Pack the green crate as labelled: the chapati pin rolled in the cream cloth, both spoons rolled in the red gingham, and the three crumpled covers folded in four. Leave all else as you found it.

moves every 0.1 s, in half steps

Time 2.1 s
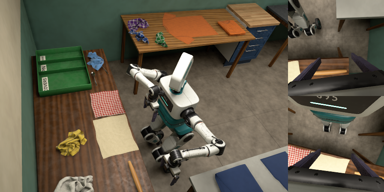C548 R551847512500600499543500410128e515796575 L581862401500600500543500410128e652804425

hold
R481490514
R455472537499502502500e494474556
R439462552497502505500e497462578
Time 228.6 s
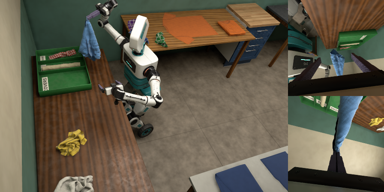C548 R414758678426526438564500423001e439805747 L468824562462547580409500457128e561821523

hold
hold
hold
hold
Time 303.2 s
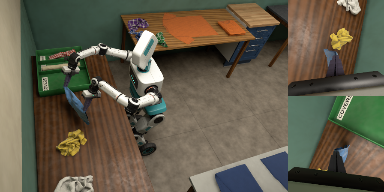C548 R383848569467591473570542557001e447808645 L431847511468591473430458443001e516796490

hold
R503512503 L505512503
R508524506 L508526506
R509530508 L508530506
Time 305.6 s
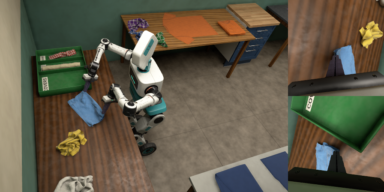C548 R415888595467590473570543557001e449824686 L463888537467591473430458443001e512806488

R528532523 L530532522
R525526520 L525526520
R520520519 L520520517
R520518517 L519518515
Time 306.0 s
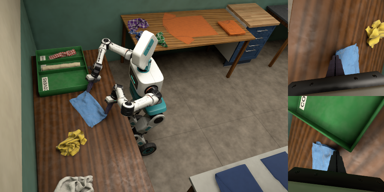C548 R420894600467590473570543557001e452827691 L468894541467591473430458443001e509808491

R519518515 L520518517e486500515
R519518515 L520518517
R519516515e508498512 L517516516
R519516515 L519516515
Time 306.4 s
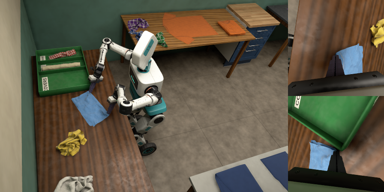C548 R425898603467590473570543557001e453828695 L472898545467591473430458443001e505809494

R517514516 L519514513
R511510509 L511510509
hold
hold
hold
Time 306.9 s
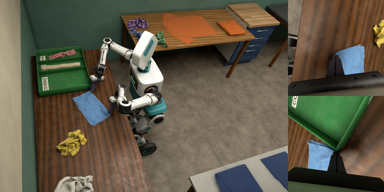C548 R427900604467590473570543557001e454828697 L474900547468591473430458443001e504811495

R504502505500500500511 L504502505500500500511
R509504508500500500515 L509502508500500500514
R511500509 L511500509
R511496509500500500519 L511496509500500500518
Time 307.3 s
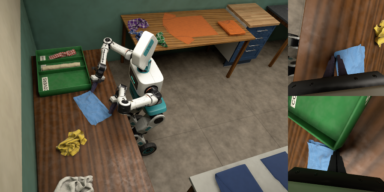C548 R428900606467590473570543557001e455829698 L476900548468591473430458443015e503811496

R512494511 L512494511
R512492511500500500505 L512492511500500500504
R513480509503500495500 L513480509503500497500
R511468507506500492500 L511468507506500492500
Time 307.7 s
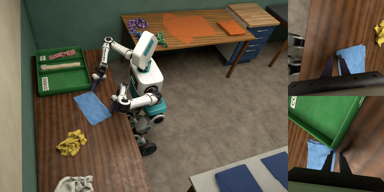C548 R431897608468591474571541558023e457828700 L479897550468591474429459443023e503809497

R511462507508500491500 L511464507508500491500
R511466507508500491500 L509466508506500492500
R506480505 L506480506
R501494502501500498503 L501494502501500498503
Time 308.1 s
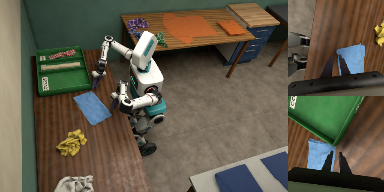C548 R433890609473594478572535560023e456824699 L480890552473594478427465441023e506806495

hold
hold
hold
hold
hold
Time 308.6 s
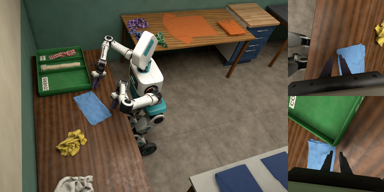C548 R433890610474594478573534559026e456824699 L480890552474594478427466441026e506807494

R504496493501512498500 L484496495501512496500
R510490486504524493500 L468490491503524491500
R512488484503528491500 L463490488505528488500
R512490484503530489500 L465490488505528488500
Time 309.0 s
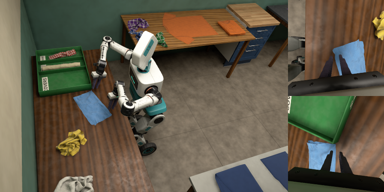C548 R435889607475595483582530549026e453822693 L475889550477596484417472452026e509808490

R510490486503530489500e484480461 L465488488503528489500
R512488484503528491500 L463488488502530487500
R514488483503528491500 L464490490504530486500
R512490484503528491503 L465490490505528488503
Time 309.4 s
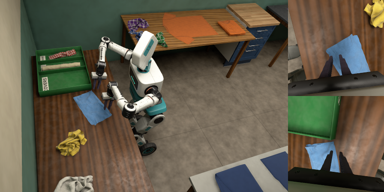C548 R437886604480598491593522529026e450819685 L467886548485598491406483471026e511810487

R512488484503528491500 L465488488503528489500
R512488484503528489500 L465488488503530489500
R512488484503528489500 L465490488505530488500e492504507
R514490483503528491500 L465490488505528488500e488504510
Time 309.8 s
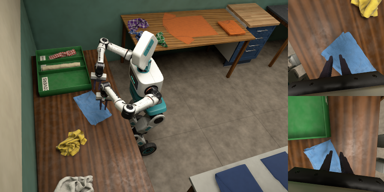C548 R440884600487599497599513508029e447817677 L459884545493600497401493492026e510812488

R514490483503528491500 L465488488503528489500e485504513
R513490481501530491500 L465490490503530491500
R512496478500532494500 L458496498503530495500
R510502470497532497500 L452502506499532498500
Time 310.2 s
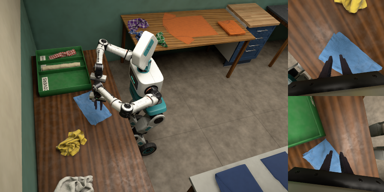C548 R443882596493600501599507485029e446815670 L450882543500600501401500514029e505814492

R511506467496532499500 L451506511498534501500
R511506467496532499500e498494471 L451506511499534502500
R510506465496534499500e498492473 L449504509501534502500
R508506466496534499500 L449506511501534502500
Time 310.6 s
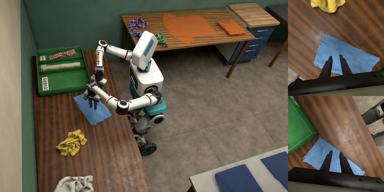C548 R445883588494600499591505460029e445814664 L439883545501600500408501540029e499816500

R509506468496532499500 L449506511499534502500
R511506467496532499500 L449504511499534502500
R510506465495534497500 L451506511501532502500
R510506465495534497500 L451506511500532500500
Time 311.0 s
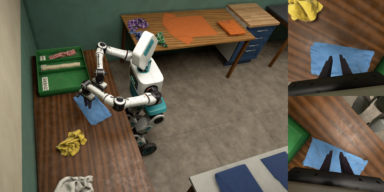C548 R447885581495600498578503438029e445814657 L428884548500600500422500562029e492819509

R509504468496532499500 L449506509500534500500
R508504470496530499500 L453506510501532502500
R504504480496518499500 L471502507499520502500
R502502493498506501500 L490500501499506502500
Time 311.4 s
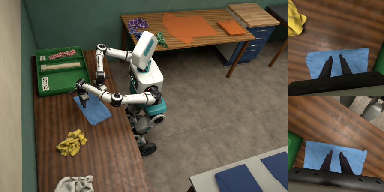C548 R449886574495600496564500423029e445815652 L419885550501600500437501577029e488821521

hold
hold
R500520500500502500500 L500522508500502500500
R498540501500506500500e499512496 L502542514500506500500e498514501
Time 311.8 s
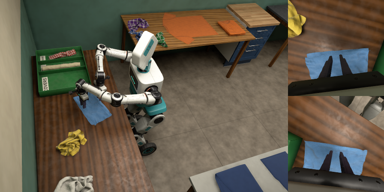C548 R449887574494600496562500422029e445816652 L419887551500600500437500578029e488822520

R498550499500506500500 L503552516500508500500e498520501
R499548498500506500500 L502548514500506500500e497524503
R500544500 L501544510e499522502
R498536501 L499538502e502516499
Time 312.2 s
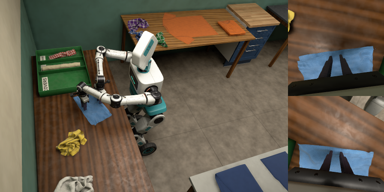C548 R449898574494600496559500419029e444820651 L419898553500600500441500581029e487827521

R500524500 L500524500
R500514500 L500514500
R500510500 L500510500
R500510500 L500510500
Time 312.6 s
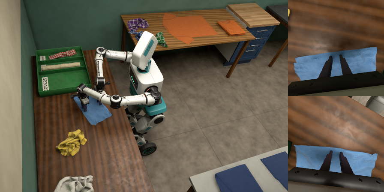C548 R449902574494600496559500419029e444822650 L419902554500600500441500580029e487829521

hold
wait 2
R500504500500500500493 L500502500500500500493
hold
hold
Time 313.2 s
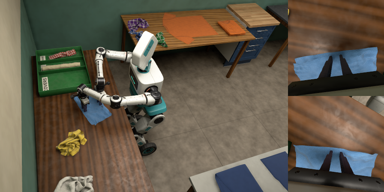C548 R449902574494600496559500419024e444822650 L419903554500600499441500580026e487829521

R500504500500500500504
hold
hold
R501504502500500500494 L500502500500500500494
hold
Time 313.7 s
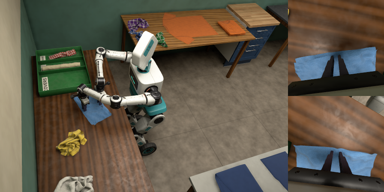C548 R449902574494600496559500419023e444822650 L419903554500600500441500580017e487829521

hold
hold
hold
hold
R500504500502500499493 L500502500500500500493
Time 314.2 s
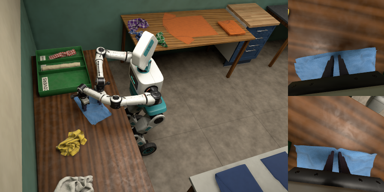C548 R449902574494600496559500419017e444822650 L419903554500600499441500580017e487829521

hold
hold
hold
hold
hold
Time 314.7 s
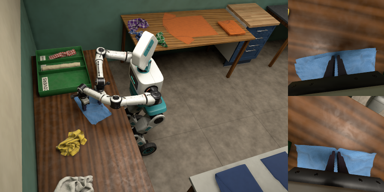C548 R449902574494600496559500419010e444822650 L419903554499600499441500580010e487829521

R498504501500500500497 L500502500500500500497
hold
L499502498502500499504
hold
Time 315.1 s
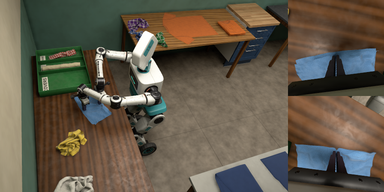C548 R449902574495600496559500419004e444822650 L419903554500600500441500581004e487829520

hold
R501504502500500500503
R500504500500500500495 L500502500500500500495
R498504501
hold
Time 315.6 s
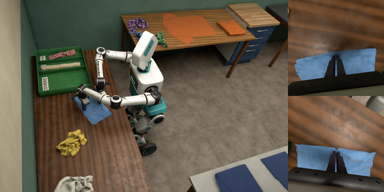C548 R449902574495600496559500419005e444822650 L419903554499600500441499581007e487829520

hold
hold
hold
hold
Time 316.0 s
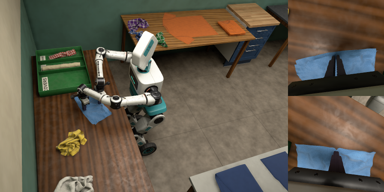C548 R449902574495600496559500419000e444822650 L420903554499600500441499581003e487829520

hold
hold
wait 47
R500490500 L498488501
R500478500500500500540 L498478501500500500540
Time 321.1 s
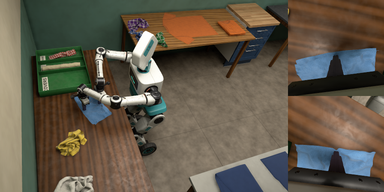C548 R449901574495600496559500419000e444822650 L419902554500600500441500581000e487829520

R500482500500500500540 L500482500500500500540
R501494502500500500540 L502494499500500500540
R498500501500500500540 L500500500500500500540
R498500499501500502540 L500500500500500500540
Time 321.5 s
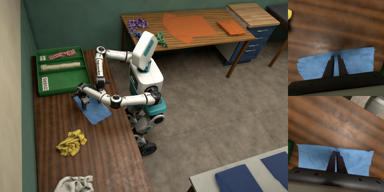C548 R449899574495600496559500419017e444821651 L419899554499600500441499581026e487828520

R500500500500500500537 L500500500500500500528
hold
hold
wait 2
R500502500
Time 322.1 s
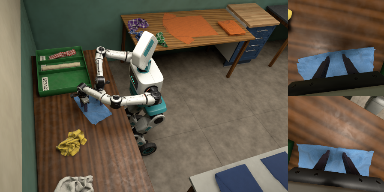C548 R449899574495600496559500419054e444821651 L419899554499600500441499581054e487828520

R500508500 L500508500
R500514500 L500514500
R500514500 L500514500
R500512500 L500510500
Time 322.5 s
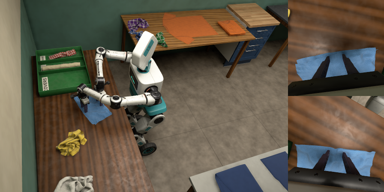C548 R449901574495600496559500419054e444822650 L419902553500600500441500581054e487829520

R500510500 L500510500
R500508500 L500510500
R500508500
hold
hold
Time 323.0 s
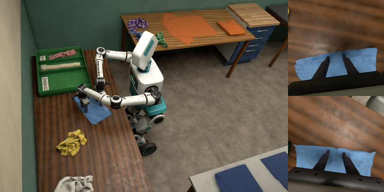C548 R449902574495600496559500419054e444823650 L419903553499600500441500581054e487830520

R500508500500500500495 L500506500499500498495
hold
hold
hold
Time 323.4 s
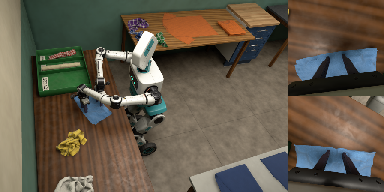C548 R449902574494600496559500419054e444823650 L419903553500600500441500581054e487830521

hold
L500506500
R500508500500500500496 L500506500500500500496
hold
